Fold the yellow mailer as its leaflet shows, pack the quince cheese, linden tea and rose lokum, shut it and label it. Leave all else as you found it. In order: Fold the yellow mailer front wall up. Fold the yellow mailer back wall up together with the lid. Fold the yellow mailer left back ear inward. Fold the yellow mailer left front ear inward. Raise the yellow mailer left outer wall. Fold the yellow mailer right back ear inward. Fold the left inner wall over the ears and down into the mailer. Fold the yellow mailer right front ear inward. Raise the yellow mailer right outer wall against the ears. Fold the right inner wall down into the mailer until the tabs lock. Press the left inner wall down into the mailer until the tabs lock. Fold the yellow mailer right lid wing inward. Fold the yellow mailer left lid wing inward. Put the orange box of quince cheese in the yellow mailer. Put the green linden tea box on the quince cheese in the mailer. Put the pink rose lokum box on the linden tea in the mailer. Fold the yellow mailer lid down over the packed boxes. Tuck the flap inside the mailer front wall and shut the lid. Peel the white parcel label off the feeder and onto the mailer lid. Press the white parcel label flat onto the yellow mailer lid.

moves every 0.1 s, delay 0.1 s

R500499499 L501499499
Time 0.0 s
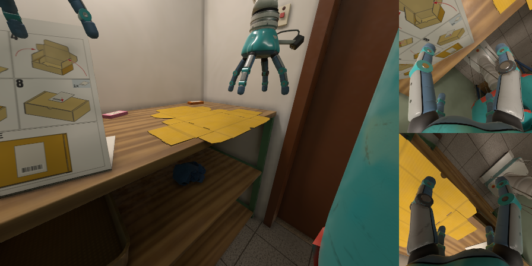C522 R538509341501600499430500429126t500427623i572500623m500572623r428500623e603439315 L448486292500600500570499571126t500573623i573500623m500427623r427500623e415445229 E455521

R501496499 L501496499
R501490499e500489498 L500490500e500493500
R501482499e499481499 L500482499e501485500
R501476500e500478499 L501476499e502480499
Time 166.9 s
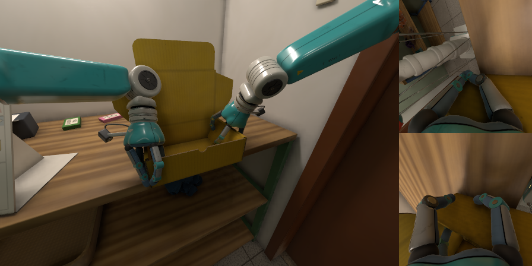C529 R520557348469586541458526413062t500468623i527500623m500544623r469500623e596473309 L471560300508586449426539555017t500506626i501500626m500476618r482500625e424501271 E484528

R501503502502501496500t500505500i494500500
R501503501501501496500t500506500i494500500
R501503501501501496500t500505500i494500500e494499502
R501502501502501496500t500505500i494500500
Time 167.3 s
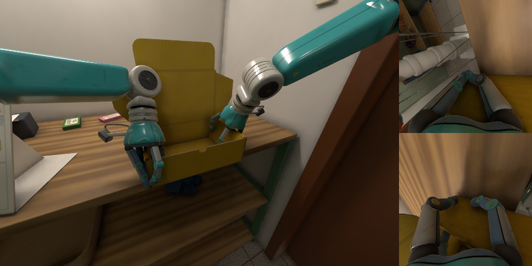C529 R520558348474587543458530414056t500474623i521500624m500544623r467500623e594473309 L471560300508586449426539555017t500506626i501500626m500476618r482500625e424501271 E484528

R501502501502501496500t500505500i494500500
R501503501501502496500t500505500i494500500
R501503501501501497500t500505500i494500499
R501503500t500505500i494500499
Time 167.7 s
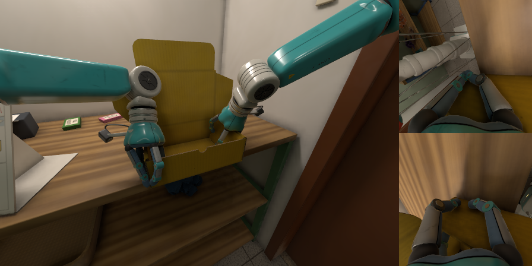C529 R521559348480587546458534416051t500480623i515500624m500544623r467500623e592473310 L471561300508586449426539555017t500506626i501500626m500476618r482500625e424501271 E484528

R501503499500500499500t500505500i499500499m500499500r501500500
Rt500505500
Rt500505500
Rt500501499i497500499m500498500r503500499
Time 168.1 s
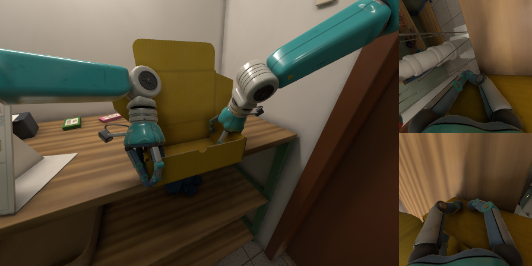C529 R521559347480586546458535416045t500486624i514500623m500544623r467500623e591474310 L471561300508586449426539555017t500506626i501500626m500476618r482500625e424501271 E484528

Rt500509495i484500492m500484498r516500495
Rt500517489i473500483m500470493r528500488
Rt500522485i468500476m500463488r535500483
R500502499
Rt500519487m500469489
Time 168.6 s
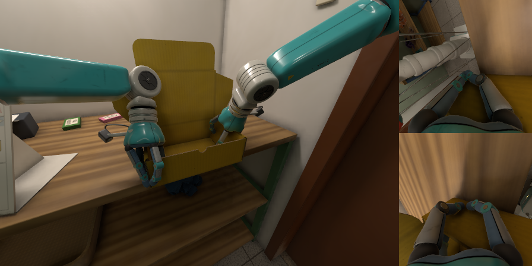C529 R521559348480587546458535416037t500489622i511500622m500539622r470500622e591474310 L471561300508586449426539555016t500506626i501500626m500477618r482500625e424501271 E484528

R497500499t500515490m500481493r528500486
Rt500516490i473500479m500488495r521500489
Rr520500490
R496498498
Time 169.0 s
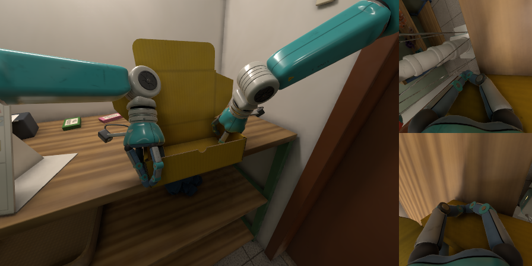C529 R522560348481587546459536416012t500494619i506500620m500520618r481500620e591474310 L471561300508586449426539555016t500506626i501500626m500477618r482500625e424501271 E484528

R496498499t500517489
R496498499
R496497499
Rt500517487m501487493
R496497499
R496496499m501487493r519499490
hold
Rm501487493r519499490
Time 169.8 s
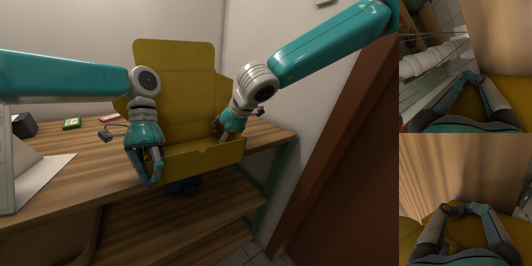C529 R522559348482587546459536416012t500495620i506500621m500519618r481500620e591474310 L471561300508586449426540555016t500506626i501500626m500477618r482500625e424501271 E484528

Rt500518486m501487493r519499490
Rm501487493r519499491
Rt500517487i474500479m501488494r518498492
R495498499498502501500t500513490i479500485m501494497r510498496
R495498500496505502500t500510493i484500490m502500500r505498499
R494499500494507502500t500508495i487500493m502504502r502498500
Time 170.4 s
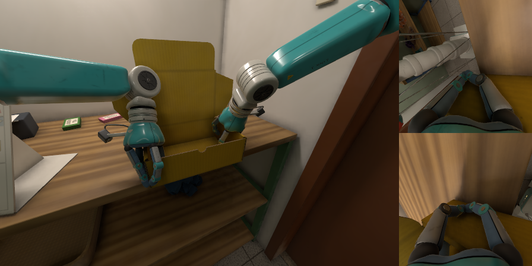C529 R521559348483587545457535417012t500494620i506500621m500519618r481500621e591474310 L471561300508586449426540555016t500506626i501500626m500477618r482500625e424501271 E484528

R494500500494508502500t500507496i490500494m502507502r500499500e493498502
R494500500494508502500t500505497i491500495m500509503r499499500e492499502
R494501500494508502500t500504497i492500495m500508502r499499500e492501502
R494502500494508502500t500504498i492500496m500506502r500499500
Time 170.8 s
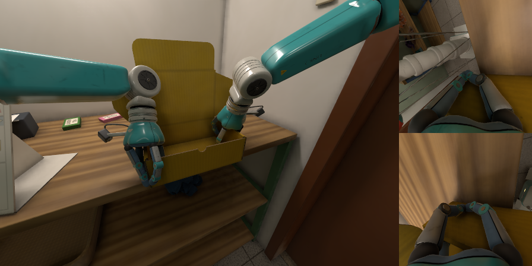C529 R521559348486591540446528420019t500494620i508500622m500526621r478500622e589473311 L471561300508586449426539555016t500506626i501500626m500477618r482500625e424501271 E484528

R493503500494508502500t500503499i493500496m500504501r501499500
R493503500495506502500r501499500
Rt500502499m500502500
R494503499499502501500m500502500
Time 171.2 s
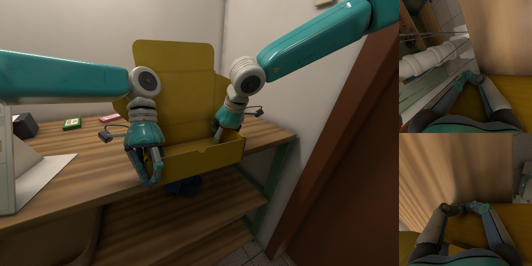C529 R521560348489593536440523424024t500493621i509500622m500531622r476500622e587474312 L471561300508586449426539555016t500506626i501500626m500477618r482500625e424501271 E484528

hold
Rr502500500
Ri493500497m500501500
R494505499t500502499
R494508500
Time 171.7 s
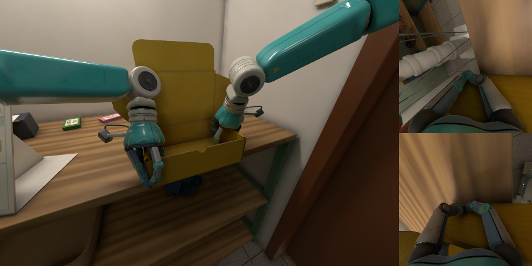C529 R521560348490592537440524424026t500493621i509500622m500532622r475500622e587474312 L471561300508586449426539555016t500506626i501500626m500477618r482500625e424501271 E484528

R494511499
R494512499
R494511499
R495513498t500501500i494500497r504500498
